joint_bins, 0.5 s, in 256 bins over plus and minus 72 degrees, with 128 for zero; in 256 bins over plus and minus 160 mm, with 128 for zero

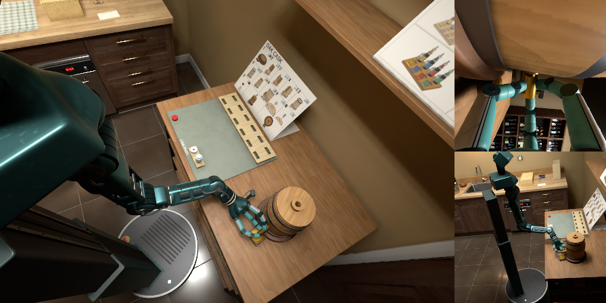R joints 35 -2 86 -47 -51 94, 307 -393 77, -15 -99 -1, -40 5 91, 21, tips 0 -16 151, 16 9 151, -19 11 151. Torso joints 811. Base. Camera 51 -300 925, 45 22 -86, 60 -79 12

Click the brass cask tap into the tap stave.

127 131 125 128 127 129 10 128 127 129 128 128 128 129 128 128 128 128 128 128
